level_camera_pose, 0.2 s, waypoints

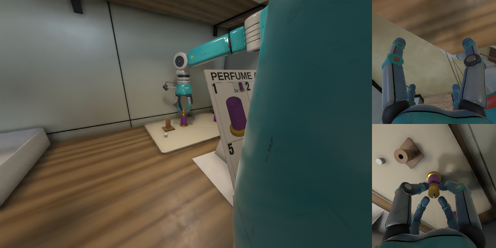R -11 175 592, 0 100 0, 82 0 57, 31, tips 0 -22 123, 22 0 123, 0 22 123, -22 0 123. L -276 96 -52, 0 100 0, 51 0 86, 126, tips 0 73 123, 73 0 123, 0 -73 123, -73 0 123. Base. Head -60 23. Camera 261, 0 39 92, 100 0 0
R497544398500600500582500557031t500500500i500500500m500500500r500500500 L431524237500600500551500586126t500500500i500500500m500500500r500500500 B500500500 E500500

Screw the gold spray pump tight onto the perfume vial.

R497544398500600500546500589031
